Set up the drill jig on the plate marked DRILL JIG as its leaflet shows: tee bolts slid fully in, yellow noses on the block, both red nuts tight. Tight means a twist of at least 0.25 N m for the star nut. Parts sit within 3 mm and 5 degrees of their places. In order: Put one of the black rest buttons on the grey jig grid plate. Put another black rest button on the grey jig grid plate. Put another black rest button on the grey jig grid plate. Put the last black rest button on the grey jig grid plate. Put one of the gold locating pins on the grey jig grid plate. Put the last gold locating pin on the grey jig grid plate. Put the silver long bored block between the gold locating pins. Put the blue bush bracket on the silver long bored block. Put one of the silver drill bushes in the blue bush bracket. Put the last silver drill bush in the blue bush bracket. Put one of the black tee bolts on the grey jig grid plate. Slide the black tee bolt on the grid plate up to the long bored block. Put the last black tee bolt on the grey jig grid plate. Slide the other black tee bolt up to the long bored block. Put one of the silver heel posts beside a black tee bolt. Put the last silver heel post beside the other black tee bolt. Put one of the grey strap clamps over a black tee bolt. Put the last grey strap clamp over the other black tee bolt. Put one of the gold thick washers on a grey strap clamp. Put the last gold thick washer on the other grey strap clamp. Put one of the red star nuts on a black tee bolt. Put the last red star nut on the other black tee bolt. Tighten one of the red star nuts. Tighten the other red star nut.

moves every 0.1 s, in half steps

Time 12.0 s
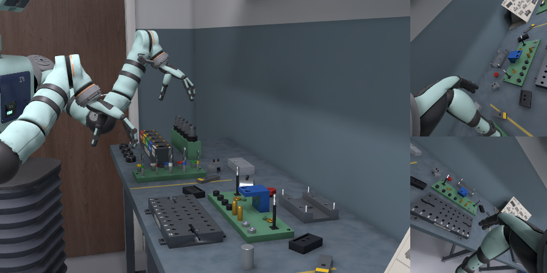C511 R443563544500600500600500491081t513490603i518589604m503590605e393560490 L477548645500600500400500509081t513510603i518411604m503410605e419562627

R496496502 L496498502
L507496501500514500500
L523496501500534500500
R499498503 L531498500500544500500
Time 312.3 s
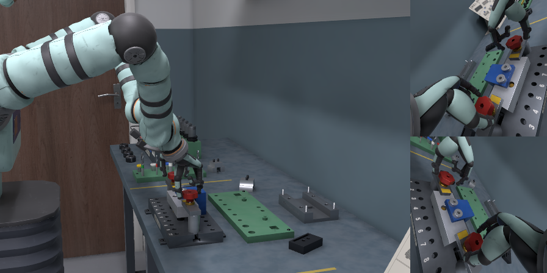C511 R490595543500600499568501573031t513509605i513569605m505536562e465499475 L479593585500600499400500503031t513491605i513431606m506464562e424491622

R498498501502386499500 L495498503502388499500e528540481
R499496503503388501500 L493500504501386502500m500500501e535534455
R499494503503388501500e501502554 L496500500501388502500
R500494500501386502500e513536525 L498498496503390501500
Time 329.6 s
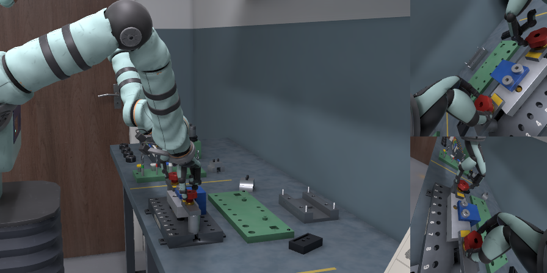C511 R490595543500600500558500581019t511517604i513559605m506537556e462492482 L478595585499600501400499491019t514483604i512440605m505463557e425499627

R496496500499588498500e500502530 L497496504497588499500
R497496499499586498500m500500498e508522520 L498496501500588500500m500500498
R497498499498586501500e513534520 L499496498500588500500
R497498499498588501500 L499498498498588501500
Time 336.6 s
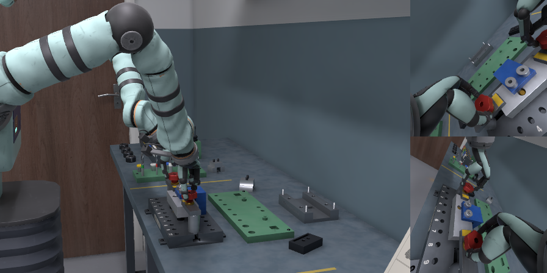C511 R490595543499600500548500588019t511517604i512559605m506537555e463494479 L478595585500600500402500479019t514483604i512440605m506463556e427498623

R496496500499582498500 L496498502499582498500e470506559
R496496500499582498500m500500498e494494541 L496496502498582501500t499488498m500500498
R498496501499582498500e504512525 L498496501498582501500
R498496501499582498500e511526517 L500498500497582499500
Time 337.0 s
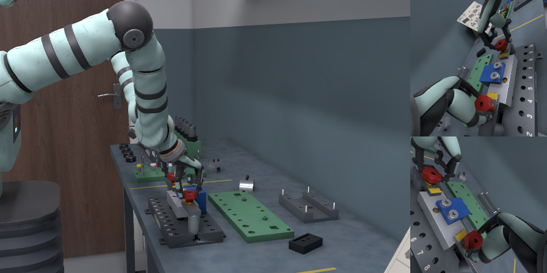C511 R490595543500600500591500542019t512517605i512559605m506537553e462493485 L478595585500600500409500541019t513483604i512440605m506463554e421497631

R497496499500582500500e511534526 L500498500497582499500m500499498
R496496500498582501500e505526540 L500496500500582500500
R496496500498582501500 L500496500500582500500
R496496502499582498500 L497496499500582500500e521520480
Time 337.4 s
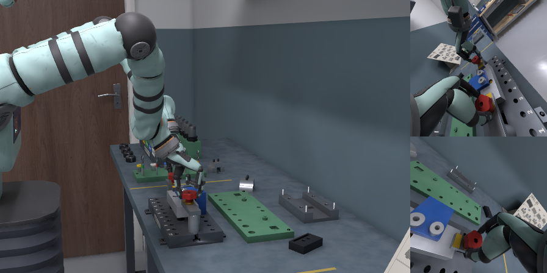C511 R490595543499600500598501481018t512517605i512559605m506537553e463498493 L478595585501600500451500587020t513483604i512440605m506462552e424495625

R496496502499582498500 L497496499500582500500e519538497
R496496502500582500500 L498496501498582501500e521556505
R496496502498582501500 L500498500501582502500e519564506
R496496502498578501500e476514567 L500498500501576502500
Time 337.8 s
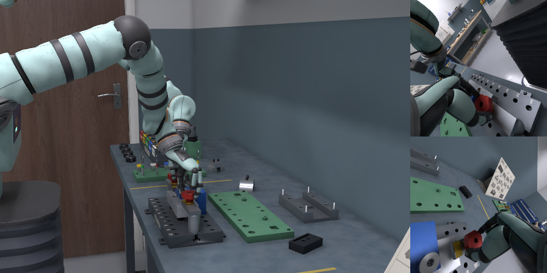C511 R489595543499600499568500427018t512517605i512559605m506537553e459499507 L478595585500600500511500599020t513483604i512440605m506462552e428505626

R498496501500548500500 L499496498500546500500
R498496501e491502518
hold
hold
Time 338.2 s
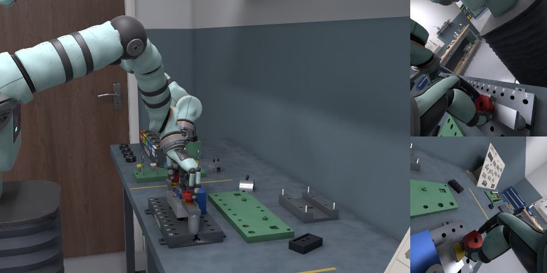C511 R489595543500600499558500418018t513517605i512559605m506537553e456499513 L478595585500600500524500597020t513483604i512440605m506462552e429508624

hold
hold
R498496501
R498494501 L496496497
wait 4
Rt501508499i501492499m500501500 Lt500493499i501507499
R498496501t500501500i500499500m500501500 L499496498t500499500i500501500
